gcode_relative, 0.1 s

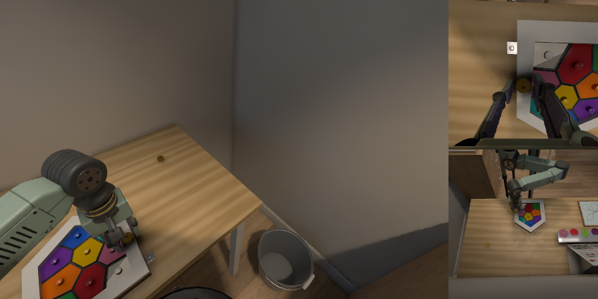R 526 126 45, 0 0 -100, -33 94 0, 35. Base. Camera 234 -31 532, 70 -27 -66, -36 -93 0

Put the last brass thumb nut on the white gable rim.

G91 G1 X1.9 Y-0.7 Z10.0 A-0.2 B-0.5 C1.5 S41.5
